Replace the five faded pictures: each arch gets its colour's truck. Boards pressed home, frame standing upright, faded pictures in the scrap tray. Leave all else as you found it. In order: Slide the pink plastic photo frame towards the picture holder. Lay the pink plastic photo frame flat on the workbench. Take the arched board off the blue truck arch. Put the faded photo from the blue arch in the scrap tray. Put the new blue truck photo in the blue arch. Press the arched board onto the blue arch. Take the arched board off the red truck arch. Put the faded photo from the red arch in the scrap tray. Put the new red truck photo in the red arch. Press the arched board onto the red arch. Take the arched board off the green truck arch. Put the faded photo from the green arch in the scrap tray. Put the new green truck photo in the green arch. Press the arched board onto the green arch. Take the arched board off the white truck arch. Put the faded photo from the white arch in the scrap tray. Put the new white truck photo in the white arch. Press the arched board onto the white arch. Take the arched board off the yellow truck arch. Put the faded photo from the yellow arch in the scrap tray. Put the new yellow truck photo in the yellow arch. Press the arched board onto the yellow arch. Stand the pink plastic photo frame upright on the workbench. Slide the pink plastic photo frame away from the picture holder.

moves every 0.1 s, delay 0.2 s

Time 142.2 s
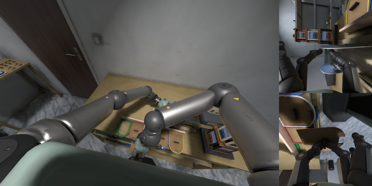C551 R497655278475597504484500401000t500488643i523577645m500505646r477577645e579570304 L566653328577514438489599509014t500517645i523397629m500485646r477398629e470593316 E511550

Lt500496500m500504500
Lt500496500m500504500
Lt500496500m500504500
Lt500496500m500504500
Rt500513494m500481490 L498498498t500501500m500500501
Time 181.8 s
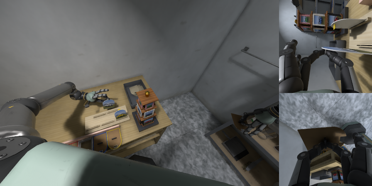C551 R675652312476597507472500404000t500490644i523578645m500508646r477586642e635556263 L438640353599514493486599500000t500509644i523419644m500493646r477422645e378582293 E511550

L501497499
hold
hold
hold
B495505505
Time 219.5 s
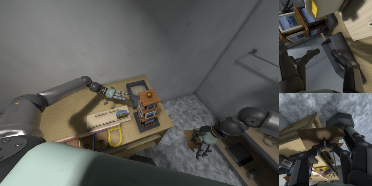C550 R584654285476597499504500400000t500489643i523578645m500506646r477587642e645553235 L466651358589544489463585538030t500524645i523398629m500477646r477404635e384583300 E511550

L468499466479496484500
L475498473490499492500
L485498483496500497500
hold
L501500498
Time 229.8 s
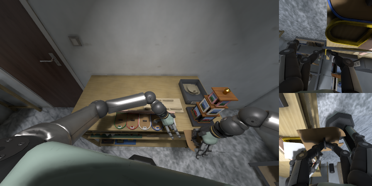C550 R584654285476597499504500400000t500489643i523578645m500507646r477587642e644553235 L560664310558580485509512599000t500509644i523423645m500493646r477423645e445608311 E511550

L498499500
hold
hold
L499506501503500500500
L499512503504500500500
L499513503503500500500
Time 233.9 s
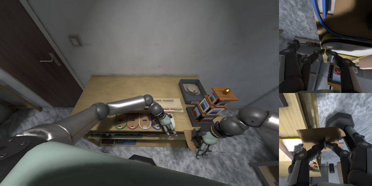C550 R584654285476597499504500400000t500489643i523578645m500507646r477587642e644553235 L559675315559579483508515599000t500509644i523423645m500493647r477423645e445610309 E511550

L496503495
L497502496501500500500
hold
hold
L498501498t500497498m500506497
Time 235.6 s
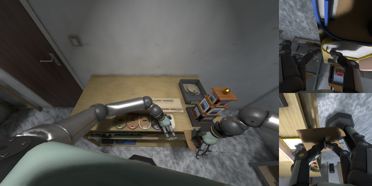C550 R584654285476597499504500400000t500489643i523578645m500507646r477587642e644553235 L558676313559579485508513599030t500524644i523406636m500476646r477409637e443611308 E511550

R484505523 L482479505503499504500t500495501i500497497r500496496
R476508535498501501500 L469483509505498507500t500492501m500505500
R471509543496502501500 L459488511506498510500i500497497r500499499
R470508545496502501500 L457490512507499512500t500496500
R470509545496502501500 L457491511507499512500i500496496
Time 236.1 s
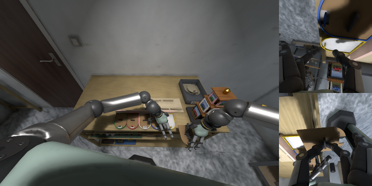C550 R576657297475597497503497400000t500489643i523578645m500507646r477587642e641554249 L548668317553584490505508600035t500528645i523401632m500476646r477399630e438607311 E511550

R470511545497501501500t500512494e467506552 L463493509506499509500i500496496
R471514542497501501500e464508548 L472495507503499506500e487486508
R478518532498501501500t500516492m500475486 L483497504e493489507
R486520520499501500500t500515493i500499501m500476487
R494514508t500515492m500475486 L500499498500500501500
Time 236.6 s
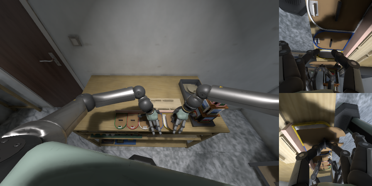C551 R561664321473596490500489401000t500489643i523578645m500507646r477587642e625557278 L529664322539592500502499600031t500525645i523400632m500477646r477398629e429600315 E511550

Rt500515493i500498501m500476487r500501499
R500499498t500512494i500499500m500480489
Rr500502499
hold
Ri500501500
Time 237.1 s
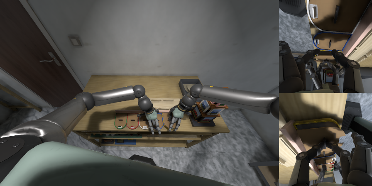C550 R558668325473596489500489401000t500489643i523576646m500507646r477584643e619561283 L529664322538593500501499600031t500525645i523400632m500477646r477398629e429598317 E511550

R500500500
hold
R499499499
hold
hold
hold
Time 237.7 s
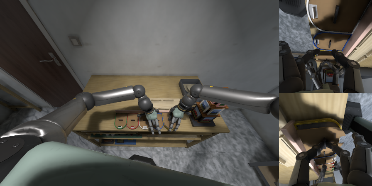C551 R558668325473596490500489401000t500489643i523577645m500507646r477587641e619561283 L529664322538593500502500600031t500525645i523400632m500477646r477398629e429598316 E511550

R500505501500500501500
R501511502
R501511501
R500509500
R501505500501501500500
R502502502
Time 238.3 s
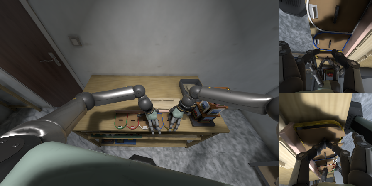C551 R559672326472595489500489401000t500489643i523577645m500507646r477587641e618563284 L529664322538593500502500600031t500525645i523400632m500477646r477398629e429598316 E511550

R503502502t500516492m500476487
R502502502501500499500t500519490m500472483
R500501501502500497500t500514494i500499500m500479489
R499501499503500496500t500512495m500480490
R498502498504500496500
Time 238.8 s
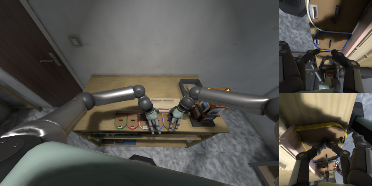C551 R560674327472595490499490401000t500489643i523577645m500506646r477587641e618564284 L529664322538593500502500600031t500525645i523400632m500477646r477398629e429598316 E511550

R497503497503500496500t500512494i500501500
R498504497
R498505498t500514493m500477487
R499507498t500517491m500472483
R499509498t500519490m500468480
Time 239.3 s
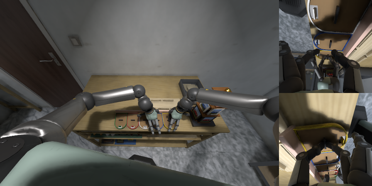C550 R559676327478597495499495400000t500489643i523577645m500507646r477587641e617564284 L529664322538593500502500600031t500525645i523400632m500477646r477398629e429598317 E511550

R498509498t500522487m500465476
Rt500524486m500460469
Rt500526484m500457465
hold
R499507497t500520489m500465476 L497500500501501500500t500502500m500498500
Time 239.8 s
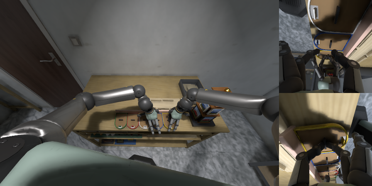C550 R559676327478597495499495400000t500490642i523578646m500507646r477587641e617565285 L529664322538593500502499600031t500525645i523400632m500477646r477398629e429598317 E511550

R499503497t500507497m500487494 L486500501502504500500t500505500m500494500
R499499497t500499500m500500501r500501500 L472500503503508501500t500509500m500491500
R498498497m500501500 L461499504506515502500t500511500m500489500
R498498498m500501500 L455498504509522503500t500512500m500488500
Rt500500499 L453498503510524503500t500513500m500488500
R499497498t500498499m500502499r500499501 L453498504509524503500t500513500m500488500
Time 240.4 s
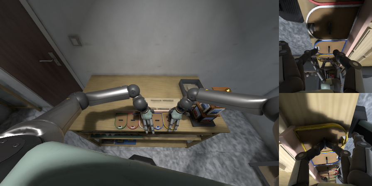C551 R559676326478597495499494400002t500488643i523578646m500508646r477587641e617564284 L518664323536593500514494599046t500532645i523400632m500469646r477398629e420596315 E511550

R499491498t500492501i500508496m500509500r500505497 L452498504509525504500t500513500m500488500
R500483499501498500500t500485502i500514492m500514500r500510493 L454498504509524504500t500513500m500488500
R501480500503492500500t500483502i500518489m500516501r500507495 L454498504509524503500t500513500m500488500
R500480499505485500500t500484501i500516489m500514500r500505496 L453499504510524503500t500511500m500490500
R500484499507479500500t500486501i500512491m500513500r500505496e502484500 L452500504510525504500m500494500
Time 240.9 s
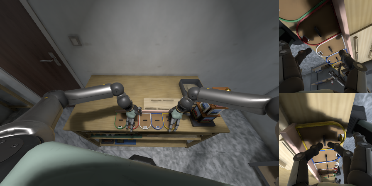C551 R559672326478597495500495400016t500482643i523583643m500515646r477591639e619563284 L493663326530595502558480579080t500549645i523400632m500452647r477398629e400588311 E511550

R502489499508475500500t500487501i500508494m500512500r500505495 L452500504510525504500
R504493500508474500500t500487500m500513500r500506494 L454502504509524504500
R505496500509474500500t500487500m500513500 L454505504509523503500
R506500501509474500500t500486500i500501499m500513500r500503498 L461511503506516502500
R506502501508474500500t500486500m500512500r500505496 L472515502503508501500
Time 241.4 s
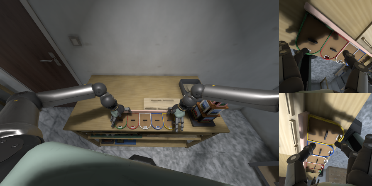C550 R560665326480598499538507408056t500461645i523602630m500535647r477598633e621555283 L467664329526596506587474541099t500559645i523400632m500442647r477398629e382579300 E511550

R507504501508474500500t500486500m500512500r500504496 L486510501
R507505500509474500500t500487500m500512500r500503497 L495503500
R507505500509475501500t500491500e503498498
R507505500508476501500t500496500r500504496
R507504501507479500500r500504496e504504495
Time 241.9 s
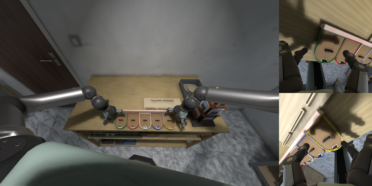C551 R563666327479598505577520439092t500443645i523603629m500553647r477600632e623554280 L454669330525596508593474525100t500560645i523400632m500442647r477398629e374575292 E511550

R506504501506483500500t500501500e506509492
R504502500503491500500
hold
hold
hold
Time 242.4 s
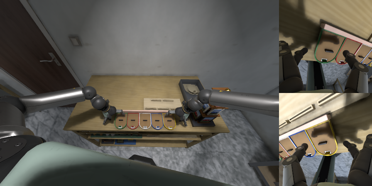C550 R566669328476597509592525471100t500440645i523603629m500558647r477600632e625556277 L454669330525597508593474525100t500560645i523400632m500442647r477398629e374576292 E511550

hold
hold
R501500499 L501499499
hold
L501500499
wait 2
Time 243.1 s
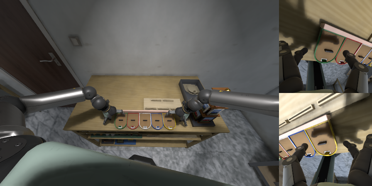C550 R567669328476597509592525471100t500440645i523603629m500558647r477600632e625556277 L455669330525597508593474525100t500560645i523400632m500442647r477398629e374576292 E511550

R498508498 L503508498
R495517498 L507517497501500501500
R491516498 L510517497
R489510499501499500500 L512511499
R487505499 L514505499500499500500
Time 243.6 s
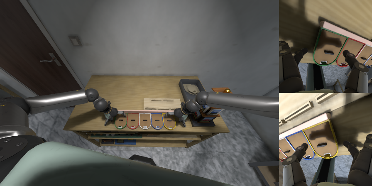C550 R565674328476597508592525471100t500440645i523603629m500558647r477600632e624558279 L457674329524597508593475525100t500560645i523400632m500442647r477398629e376578293 E511550

R488501498 L513501498
R492499499 L508499498
hold
Lm500504501
Rm500495501 L501500499m500505501
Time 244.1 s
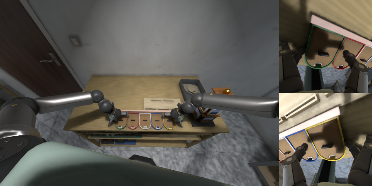C551 R560676328476597509593525472104t500440645i523603629m500562646r477600632e621561281 L462676329524597508593475526104t500560645i523400632m500438646r477398629e380582296 E511550

Lm500506501
R497500499m500494501 L503499499m500507501
R495499498m500493501 L505499498m500508501
R495497496 L505497496m500509501
R496494493500501501500m500490502 L504494492m500511502
R496491489501502501500m500488502 L504491489501499499500m500513502
R495488487m500486503 L505488487501498499500m500514502
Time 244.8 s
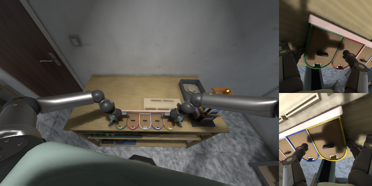C551 R559676327477597509593525472107t500440645i523603629m500564645r477600632e621561281 L463676329523597508593475526106t500560645i523400632m500436645r477398629e381583297 E511550

R495486487501502501500m500484503 L505486486501498499500m500516502
R495485487501502501500m500481503 L505485486501498499500m500518503
R495483484501502501500m500479503 L505482485502498499500m500519503
R495480484502503502500m500477503 L505479484502497499500m500521503
R495476489502504502500m500475503 L505475488502496498500m500524503
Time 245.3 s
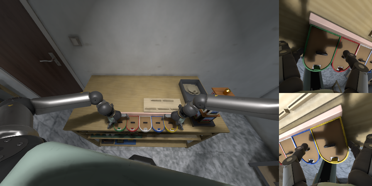C550 R558671322477597511592525470110t500440645i523603629m500567645r477600632e625558277 L463671323523597510593475528109t500560645i523400632m500434645r477398629e378581295 E511550

R495474496502504502500m500473502 L505474496502496498500m500526503
R495477507502504502500m500471502 L505476508502496498500m500528503
R495481518502504502500m500470502 L506480517502496498500m500530503
R495484524502504502500m500468502 L506484523502496498500m500532503
R494487524502504502500m500467502 L506486525502496498500m500533502
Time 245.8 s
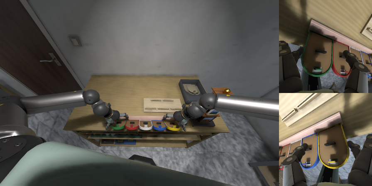C550 R558660319477596516590527465109t500440645i523603629m500567645r477600632e630553272 L463660320523596516591473532110t500560645i523400632m500433645r477398629e376577294 E511550

R494491521502503502500m500465502 L506490521502496498500m500535502
R494494517502503502500m500464501 L506493517502496498500m500537502
R494496514502503502500m500463501 L506497513m500538501
R494498514502503502500m500461501 L506498513501497497500m500539501
R493500513502502502500m500461500 L507500512502497497500m500540500
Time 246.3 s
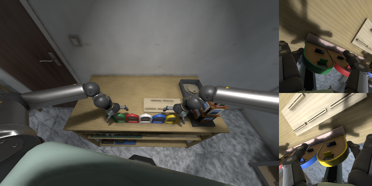C551 R559655330477595520588529462108t500440645i523603629m500566645r477600632e627551275 L463655331523595520589472536109t500560645i523400632m500433645r477398629e377575296 E511550

R493501513502502503500m500460500 L507501512m500541500
R493502510m500459500 L507502509501498497500m500541500
R493503507501502503500m500458500 L508502507m500541500
R492502504m500458500 L508501504501498497500m500541500
Rm500458500 Lm500541500
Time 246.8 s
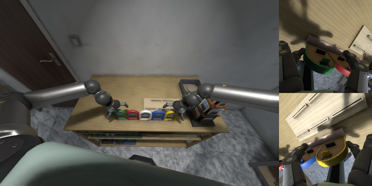C550 R560656337478595522587530460105t500440645i523603629m500563645r477600632e626552277 L462657338522595522588471537105t500560645i523400632m500438645r477398629e378576297 E511550

Rm500457500 Lm500542500
Lm500542499
Rm500457499 Lm500542499
Rm500457499 Lm500542499
R492500501t500501500m500484503r500503497 L507500500m500543499
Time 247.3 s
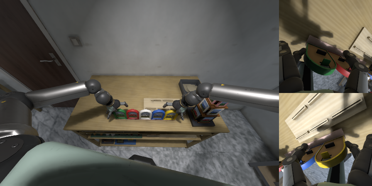C550 R561657338479595522587529459103t500440645i523603629m500560645r477600632e625553279 L462657340521595522588471538103t500560645i523400631m500440645r477398629e379576299 E511550

R498500501t500505500m500493502 L502500500
R506500501t500508500m500496502 L497500500m500542499
R516501499t500510500m500496502 L491500500
R520496498t500508500m500495502 L486496499m500524498
R520483497t500506500m500497501 L483490499m500510499
R515470497500503501500 L482483498m500492501
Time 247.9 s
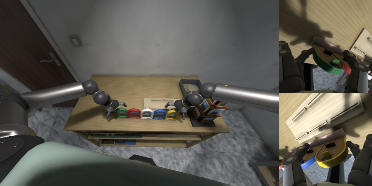C551 R565656338477595523586530459100t500446645i523603629m500563646r477599632e628553275 L459658339523595523587469538075t500560645i523400631m500468648r477398629e376574294 E511550

R506463496497508501500 L486475499500501500500m500471502
R497462495493515501500t500503500 L488469503500506499500m500467501
R488468493490521501500t500504500 L487469509500514498500m500473499
R480475489489525501500t500505500e486485517 L486472512500519497500
R477482486489526500500t500505500 L488477510500517498500
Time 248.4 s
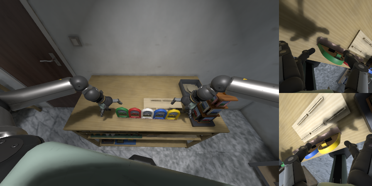C550 R569642337478595522580531448091t500452645i523603629m500560647r477599632e631546270 L451647340526594522588468535086t500560645i523400631m500457649r477398629e369567289 E511550

R474486484489526500500 L492483507501511499500
R473490484490526500500 L497492503500505499500
R472493483490527499500t500502500
R472495482491527498500t500502500
R471495482491527498500t500503500e474490523
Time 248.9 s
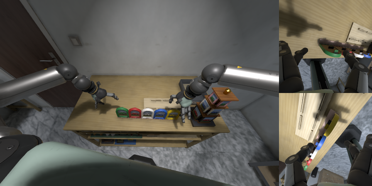C550 R557632330484598511545517412086t500457645i523603629m500560647r477599632e624540279 L446637345533593515593465513099t500559645i523400631m500443647r477398629e367562286 E511550

R471495483491527498500e471483522
R471495483492527497500e470483521
R472495483492527496500t500502500e468485520
R473493483493524496500e469485517
R474492483496517497500e473481512
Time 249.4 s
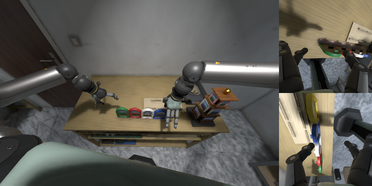C551 R541629320491600500496500400083t500459645i523603629m500560647r477599632e610534290 L446637345534593515593464513099t500560645i523400631m500443647r477398629e367562286 E511550

R480492486498510499500t500502500e479485507
R491496492499504500500t500503500e491494503
Re498503502
Rt500503500
Rt500504500 L501499499
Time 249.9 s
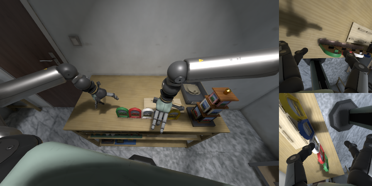C550 R530626313495600495469493405081t500461645i523603629m500560647r477599632e598527296 L446637345534593515593464513099t500560645i523400631m500443647r477398629e368562286 E511550

R500499499500500500500
Rt500504499i500499501m500493501r500503497 B502499505
Rt500515496i500496504m500473501r500501499 B507495519
Rt500502500i500500499m500498500r500504497 B514491536
Rt500499500i500501499m500501499 B520487552
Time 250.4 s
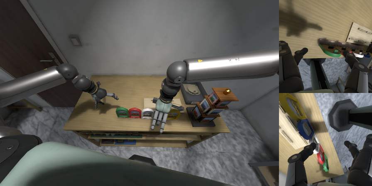C550 R529626313495600494469493405076t500466645i523603629m500560647r477599632e598528296 L446637345534593515593464513099t500560645i523400631m500443647r477398629e367562286 E511550

Rm500505498 B524486561
Rm500496499 B525485563
R500499499m500491499 B522486558
Rm500489500 B518488550
Rm500488500 B513493534
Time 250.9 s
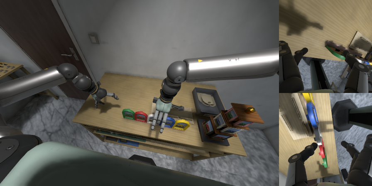C551 R529627314495600494469493405065t500468645i523603629m500550646r477602629e598528296 L446637345533593515593465513099t500560645i523400631m500443647r477398629e367562286 E511550

Rm500488500 B506497516
Rt500505499i500499501r500499500
Rt500519495i500495504m500474494r500496503
Rt500499500i500499500m500499500r500501500
Rt500496501i500501499m500501501
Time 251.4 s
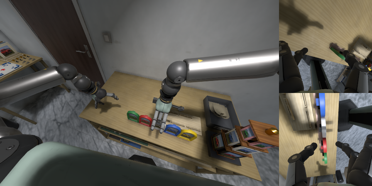C551 R529626313495600494469493405049t500468645i523603629m500535646r477602629e598527295 L446637344534593515593464513099t500560645i523400631m500443647r477398629e367562285 E511550

hold
hold
hold
hold
R508505497500501499500m500499500
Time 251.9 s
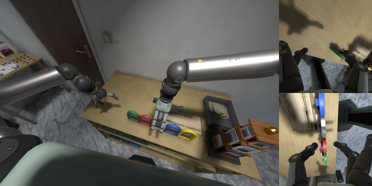C551 R529627313495600494469493405044t500469645i523603629m500531647r477602629e598528296 L446637345534593515593464513099t500560645i523400631m500443647r477398629e367562286 E511550

R514513497500502498500
R511525498
R505534499500501499500
R501535499
R500533499
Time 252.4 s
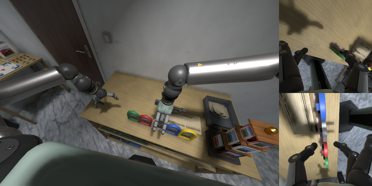C550 R533633313497600494467493406044t500468645i523603629m500530647r477602629e600531297 L446637345534593515593464513099t500560645i523400631m500443647r477398629e367562286 E511550

R500529499
R501526498500500500500e493515505
R501522498
R501518499
R501513499
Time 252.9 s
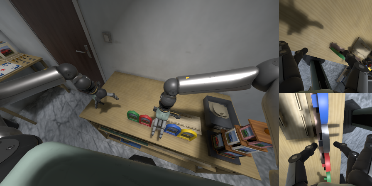C551 R533650313498600493467493406044t500468645i523603629m500530647r477602629e597542300 L446637345534593515593464513099t500560645i523400631m500443647r477398629e367562286 E511550

R501508499
R500504499
hold
hold
hold
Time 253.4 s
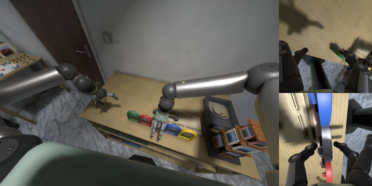C551 R533657313497600493467493406044t500468645i523603629m500530647r477602629e596547301 L446637345534593515593464513099t500560645i523400631m500443647r477398629e367562286 E511550

Rt500503500m500496500
Rt500505500m500495500
Rm500495500
Rt500505500m500495500
Rt500505500m500495500
Rt500505500m500495500
Rt500505500m500495500
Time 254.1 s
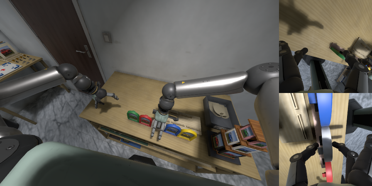C551 R533657313497600494467493406035t500472645i523603629m500525647r477602629e596547301 L446637345534593515593464513099t500560645i523400631m500443647r477398629e367562286 E511550

Rt500505500m500495500
Rt500504500m500495500
Rt500504500m500495500
Rt500504500m500495500
Rt500504500m500495500
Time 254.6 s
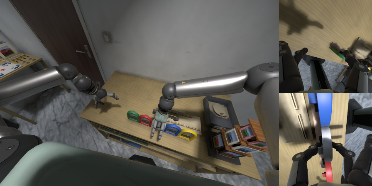C551 R533657313497600494467493406021t500479645i523603629m500518647r477602629e596547301 L446637345534593515593464513099t500560645i523400631m500443647r477398629e367562286 E511550

Rt500504500m500495500
Rt500504500m500495500
Rt500504500m500495500
Rt500504500m500495500
Rt500504500m500500499
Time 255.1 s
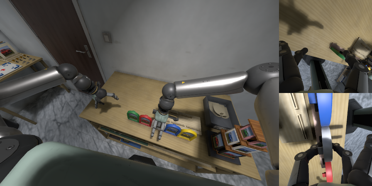C551 R533657313497600494467493406009t500484645i523603629m500511647r477602629e596547301 L446637345534593515593464513099t500560645i523400631m500443647r477398629e367562286 E511550

Rt500504500m500500499
Rt500503499i500499501m500492497r500500501
Rt500512494i500495504m500476488r500496503
Rt500522487i500494505m500461475r500494505
R501499499t500529481i500494505m500454464r500492507
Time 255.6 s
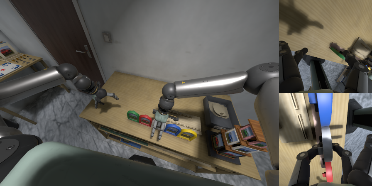C551 R533657313497600494467493406005t500488645i523603629m500511647r477603629e596547301 L446637345534593515593464513099t500560645i523400631m500443647r477398629e367562286 E511550

Ri500494505r500494504
Ri500494505r500496503
R501497499i500493505m500456465r500496502
R501495499i500493504r500494504
R501491499i500493504r500495503
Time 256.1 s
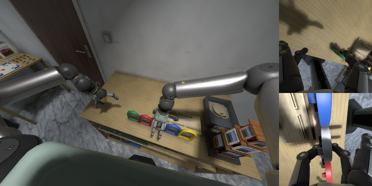C551 R533657313497600493467493406000t500490644i523595636m500507646r477592638e596547301 L446637345534593515593464513099t500560645i523400631m500443647r477398629e367562286 E511550

R500486499i500493504r500494503
R500483499i500493504r500496502
R500480498i500493504r500496502
R501483499r500496502
hold
